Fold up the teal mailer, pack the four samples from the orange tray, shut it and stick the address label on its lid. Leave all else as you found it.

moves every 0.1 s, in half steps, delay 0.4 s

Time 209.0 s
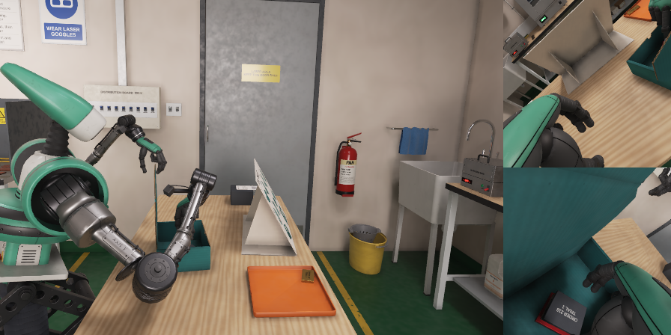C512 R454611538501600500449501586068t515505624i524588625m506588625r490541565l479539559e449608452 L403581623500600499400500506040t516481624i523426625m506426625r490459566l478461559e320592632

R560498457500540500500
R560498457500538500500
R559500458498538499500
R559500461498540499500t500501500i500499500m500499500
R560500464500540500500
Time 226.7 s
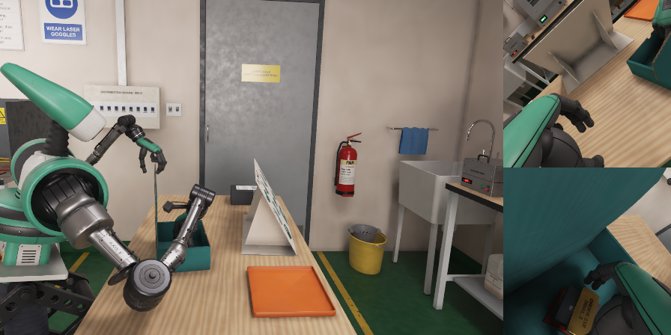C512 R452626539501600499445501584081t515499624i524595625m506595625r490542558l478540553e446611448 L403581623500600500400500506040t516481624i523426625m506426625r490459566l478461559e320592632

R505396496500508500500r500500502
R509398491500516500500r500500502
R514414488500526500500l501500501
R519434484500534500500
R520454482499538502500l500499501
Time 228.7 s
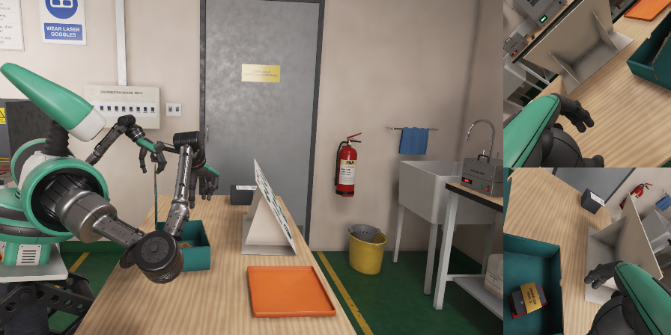C512 R466582527500600499535501594084t515497624i524596625m506596625r490540566l478539560e455591443 L403581623500600499400500506040t516481624i523426625m506426625r490459566l478461559e320592632

R511482491501522498500e500474490
hold
R501500498500500500500
hold
R500498500
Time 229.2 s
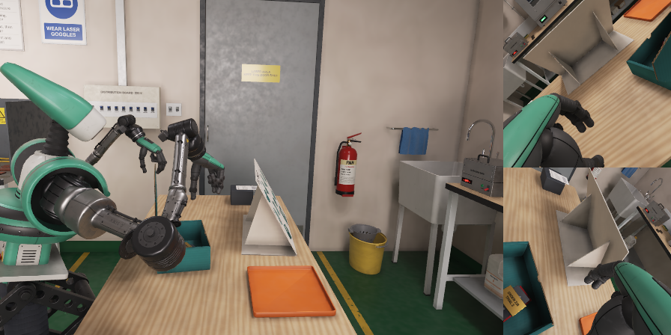C512 R471575523499600499563501578084t515497624i524596625m506596625r490540566l478539560e456582439 L403581623500600500400500506040t516481624i523426625m506426625r490459566l478461559e320592631

B499502495
B496509483
B493518466
B490527450
B488533437
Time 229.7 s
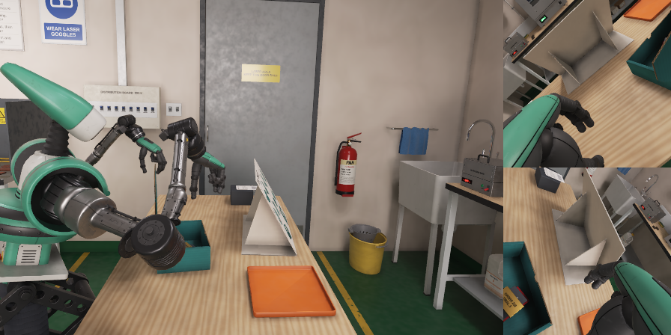C512 R472575522499600500563501577084t515497624i524596625m506596625r490540566l478539560e456580439 L403581623500600500400500506040t516481624i523426625m506426625r490459566l478461559e320592631

B487538429
B487539426
B487538429
B488533436
B490527448
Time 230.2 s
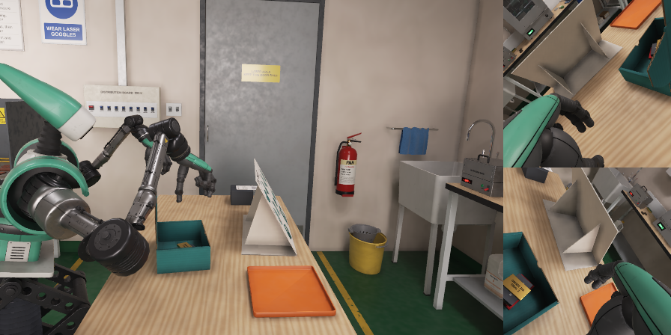C512 R462575510499600500575501567084t515497624i524596625m506596625r490540566l478539560e437580431 L410581620500600500402500521040t516481624i523426625m506426625r490459566l478461559e328592640

B492519463
B495510481
hold
hold
hold
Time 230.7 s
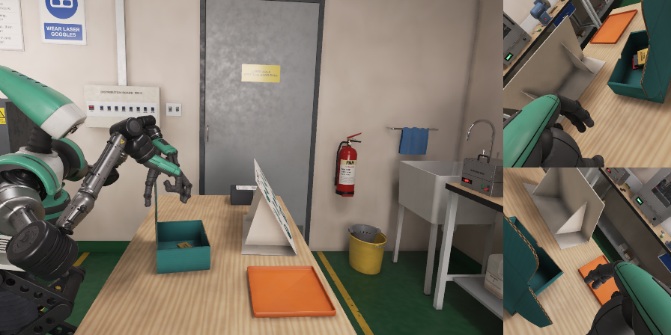C512 R446574496500600500587500549084t515497624i524596625m506596625r490540566l478539560e403580423 L419581615500600500409500542040t516481624i523426625m506426625r490459566l478461559e345592651

hold
hold
hold
hold
hold
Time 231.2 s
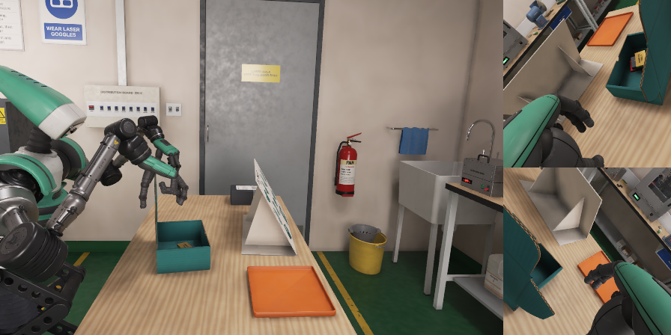C512 R445575494499600500588501547084t515497624i524596625m506596625r490540566l478539560e398580423 L420581613500600500410500544040t516481624i523426625m506426625r490459566l478461559e347592653

Lt499502501i500496501m500499501
Lt499510502i500488502m500492502r500503508l501501503
Lt500519501i499476501m499481502r499495533l501502521
Lt501522499i498475498m498474500r497464553l498483544
Lt501521497i498484497r497440546l493447543
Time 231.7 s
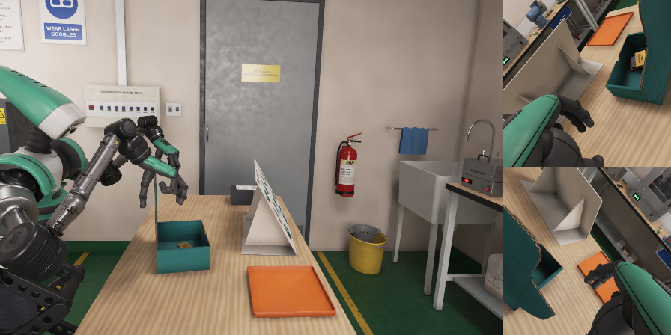C512 R445575494499600500588501547084t515497624i524596625m506596625r490540566l478539560e398580423 L420581614500600500410500543040t516481625i523426626m506426625r490459566l478461559e347592653

Lt500514497i498491497m498486498r497444523l492439524
Lm499493499r501468503l495453500
Li500494498r501484498l500482495
Ll500492496
Ri500501500m500501500 Lt500501500
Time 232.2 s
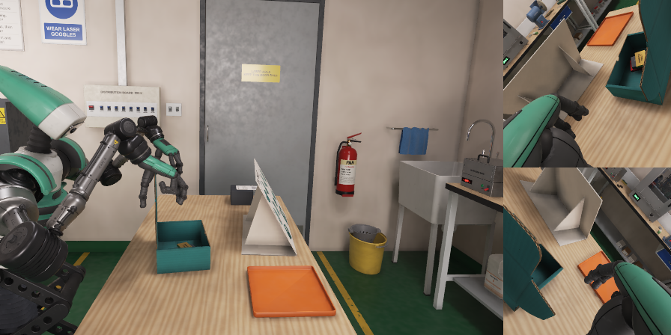C512 R445575494499600500588501547084t515497624i524596625m506596625r490540566l478539560e398580423 L420581614500600500410500543092t516507624i521401626m505399626r487418623l475430609e347592653

Rt500497500i499504500m499503500r500499509l501499503 Ll499496498
Rt500493499i498504500m499506500r498507535l502497518 Ll500498499
Rt500492499i497505500m498509500r496537553l498517543
Rt500494499i498504500m498508500r495562545l493553543
Ri499505499r498554522l490564524
